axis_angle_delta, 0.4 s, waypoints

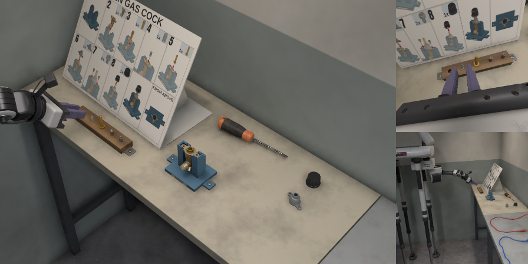R 666 210 73, 81 -5 -59, -6 -100 0, 18. Base. Camera 106 -751 1025, 52 50 -69, 69 -72 -1

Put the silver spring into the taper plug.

position: 3.3 0.0 -2.8; rotation: 0.98 0.10 0.18 0.6
base: 0.0 0.0 0.0
